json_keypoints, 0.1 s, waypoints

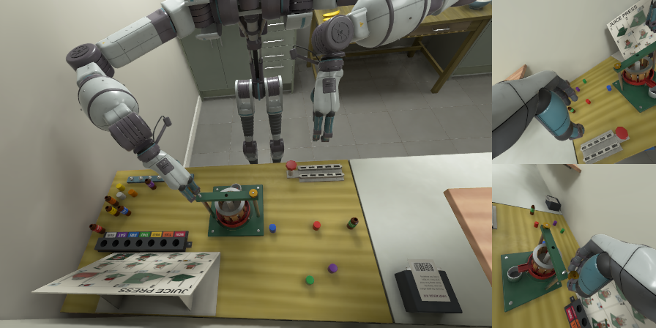R 709 -225 264, -1 0 -100, 72 69 -1, 17, tips 21 40 152, 33 76 154, 9 77 154. L 548 207 350, 1 0 -100, -100 1 -1, 59, tips 21 -18 153, 34 -98 155, 9 -98 155. Base. Camera 1045 54 899, -55 -12 -82, -2 99 -13
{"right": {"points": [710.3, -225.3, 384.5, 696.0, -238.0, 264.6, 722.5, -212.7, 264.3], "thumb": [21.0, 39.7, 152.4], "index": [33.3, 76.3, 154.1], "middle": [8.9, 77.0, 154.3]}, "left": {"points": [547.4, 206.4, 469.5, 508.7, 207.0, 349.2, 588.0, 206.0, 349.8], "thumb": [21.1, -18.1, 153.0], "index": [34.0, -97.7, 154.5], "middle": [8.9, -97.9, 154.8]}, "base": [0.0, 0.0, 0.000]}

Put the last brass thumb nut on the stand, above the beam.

{"right": {"points": [709.2, -202.1, 378.5, 700.2, -208.5, 258.4, 717.3, -194.2, 258.5], "thumb": [21.8, 62.7, 144.4], "index": [31.6, 66.4, 150.4], "middle": [8.0, 63.9, 148.4]}, "left": {"points": [547.0, 206.3, 471.0, 508.6, 207.0, 350.5, 587.9, 205.5, 351.4], "thumb": [21.2, -17.9, 153.0], "index": [34.0, -97.8, 154.5], "middle": [8.8, -97.4, 154.7]}, "base": [-0.1, 0.0, 0.000]}
